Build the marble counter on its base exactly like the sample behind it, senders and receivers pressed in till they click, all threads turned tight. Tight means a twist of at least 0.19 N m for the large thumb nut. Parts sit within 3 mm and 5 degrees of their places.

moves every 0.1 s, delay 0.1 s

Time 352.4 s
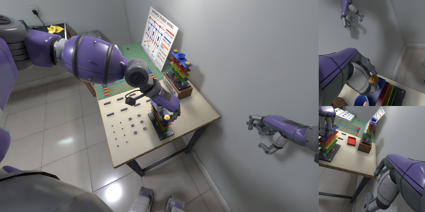C555 R580599286483598498485500599030t516516607i516578608m506544574r490540566e621526199 L508607312500600501407499538016t515470624i524438625m506439625r489457556e420535315

L500500500499551500500
L500500500500555500500
L500500500500556500500e548503513
L499500500501555501500
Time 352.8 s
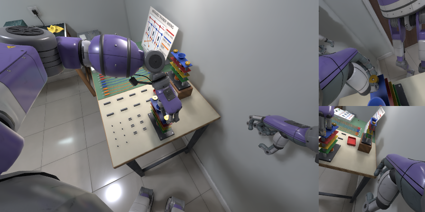C555 R580599286483598498485500599030t516516607i516578608m506544574r490540566e621526199 L509607312501600500456500590017t515470624i524438625m506439625r489457556e435539319

L499500500501556501500
L500500500501556501500e548494506
L500500501500556501500e546488504
L499500501500550501500
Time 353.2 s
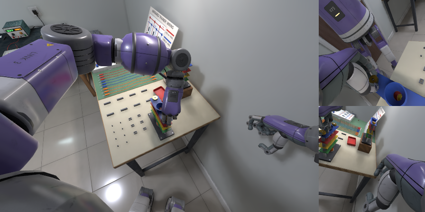C555 R580599286483598498485500599030t516516607i516578608m506544574r490540566e621526199 L509607312501600500534500594017t515470624i524439625m506439625r489457556e455537322

L499499501500531501500
L500499501501513501500
hold
hold
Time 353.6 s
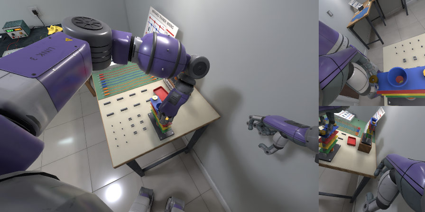C555 R580599286483598498485500599030t516516607i516578608m506544574r490540566e621526199 L508607312499600500567500574017t514470624i524439625m506439625r489457556e461536321

L500500500500500500500
hold
hold
hold
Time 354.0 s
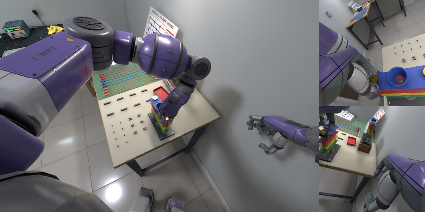C555 R580599286483598498485500599030t516516607i516578608m506544574r490540566e621526199 L508607312499600500567500574017t514470624i524439625m506439625r489457556e461536321

L500500500500500500500
hold
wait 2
L499500501500489499500t501489497m500509496
L499500502500477498500t500495499i499502500m500504499
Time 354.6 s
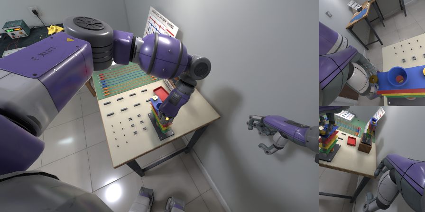C555 R580599286483598498485500599030t516516607i516578608m506544574r490540566e621526199 L508607312499600500564500577016t514470624i524439625m506439625r489457556e460537321

L499500502500464498500t500501500i500499500m500499500
L499500501500454499500e466502499
L500500501500447500500t501502500i500498500m500499500
L500500501499443500500t501502500i500498500m500499500
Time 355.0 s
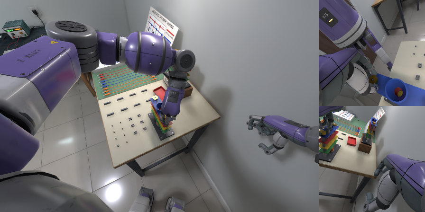C555 R580599286483598498485500599030t516516607i516578608m506544574r490540566e621526199 L508607313500600501509499600021t514472624i524436625m506436626r489457556e447538321

L500500500499442499500t501503500i500498500m500498499e449501491
L500500500499440499500t500501500
L500499500500441499500e451492486
L500500500500442499500
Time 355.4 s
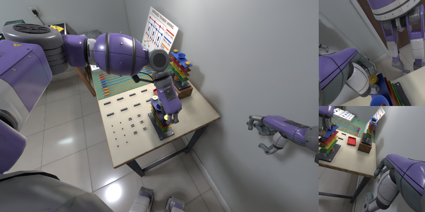C555 R580599286483598498485500599030t516516607i516578608m506544574r490540566e621526199 L508607313500600501441499580025t514474624i525434625m506434625r489457556e432538318

L500499500499450499500e469482489
L500499500499457499500
L500499499500462499500m500501500e484489492
L501500498500463499500e483510489
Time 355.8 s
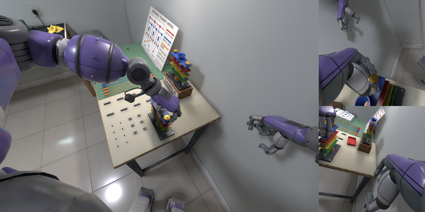C555 R580599286483598498485500599030t516516607i516578608m506544574r490540566e621526199 L508607313499600501402499520025t514474624i525434625m506434625r489457556e417531313

L501500498499463499500e482529486
L500500500500462499500i500499500m500498501r500502504e485541484
L500500501500456500500t501500500i499499500r501503506e493548484
L500500501500449500500r501502507
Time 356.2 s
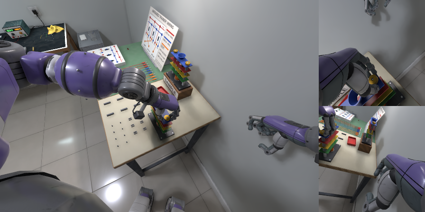C555 R580599286483598498485500599030t516516607i516578608m506544574r490540566e622526199 L508607312500600500404500473025t514474624i524434625m506434625r489458558e412541309

L500500501501443500500i500499500r500501505
L501498501501442499500i500499500r500500504
L501499500501457499500
L501500500501479500500
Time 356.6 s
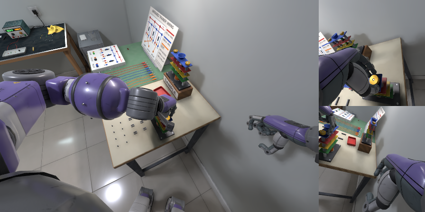C555 R580599286483598498485500599030t516516607i516578608m506544574r490540566e621526199 L508607312502600499451500413026t515474624i524433625m506433626r490460565e419558307

hold
hold
hold
hold
L500501499499502502500t500497500i500504500m500504500
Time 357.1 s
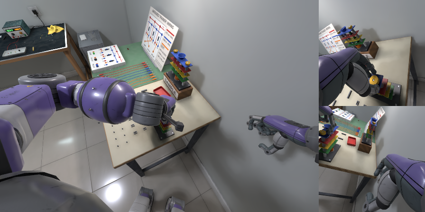C555 R580599286483598498485500599030t516516607i516578608m506544574r490540566e621526199 L509607312501600500459501409026t515474624i524432625m506433626r490460566e424562307

L500501499499506502500t500496500i500505500m500505500
L500501500500513501500t500496500i500505500m500506500
L500500500500522500500t500501500i500505500m500506500
L499500500499534500500i500505500m500500499e474476497
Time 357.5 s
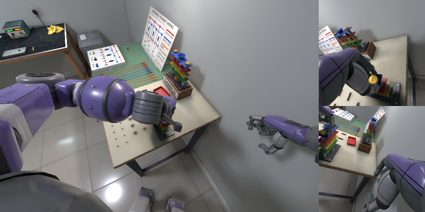C555 R580599286483598498485500599030t516516607i516578608m506544574r490540566e621526199 L509607312499600500451500413020t515472624i524437626m506437626r490460566e422561307

L499501500499545500500t499497500i500501500m500502499
L499501499499552500500t500491498i499503499m500504498r500500499e478465500
L500500498499554500500t501486496i498507497m500507497r500500497e491456509
L500499499499549499500t501487496i498510496m500508497e504450516
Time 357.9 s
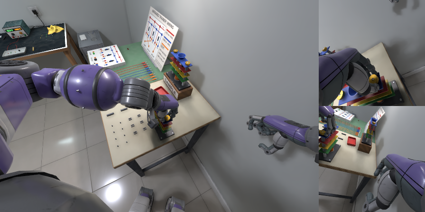C555 R580599286483598498485500599030t516516607i516578608m506544574r490540566e622526199 L508608312498600500407498464017t515470624i524437626m506438625r490460565e412545308

L500499500499542499500r500500497e512457516
L499499500499538499500i499509497r500500497
L499499500499538500500
L499499500499541500500r500500497
